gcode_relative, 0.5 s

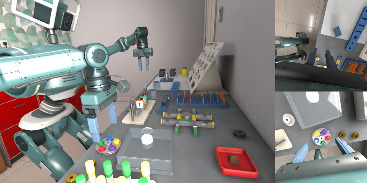R 403 -260 64, 0 1 -100, 0 -100 -1, 91. L 373 303 147, -1 0 -100, 100 0 -1, 30. Base. Camera 633 -615 290, -31 91 -29, 95 30 -8

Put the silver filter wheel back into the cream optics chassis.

T1 G91 G1 X-0.1 Y-1.2 Z-16.5
